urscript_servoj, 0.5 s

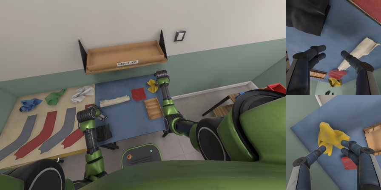R joints 6 17 85 -11 -53 -161, 673 -293 898, 18 0 -98, -92 35 -17, 38, tips 0 -28 146, 12 27 146, -12 27 147. L joints 5 -12 119 2 -65 -160, 462 218 893, 9 -24 -97, 94 34 0, 38, tips 0 28 146, 12 -27 147, -12 -27 147. Torso joints 678. Base. Camera 100 -15 1669, 51 -12 -85, -23 -97 0
servoj([0.0984, 0.2961, 1.4839, -0.1916, -0.9285, -2.8135]) # right
rq_move(179) # right
set_thumb([0.000, -0.028, 0.146]) # right
set_index([0.012, 0.027, 0.146]) # right
set_middle([-0.012, 0.027, 0.147]) # right
servoj([0.0915, -0.2171, 2.0846, 0.0302, -1.1263, -2.7918]) # left
rq_move(178) # left
set_thumb([0.000, 0.028, 0.146]) # left
set_index([0.012, -0.027, 0.147]) # left
set_middle([-0.012, -0.027, 0.147]) # left
set_torso([0.678])
set_base([0.000, 0.000, 0.0000])

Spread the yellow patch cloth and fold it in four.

servoj([0.0221, 0.2913, 1.4925, -0.2586, -0.9492, -2.7250]) # right
rq_move(178) # right
set_middle([-0.012, -0.028, 0.147]) # left
set_base([0.000, -0.032, 0.0001])
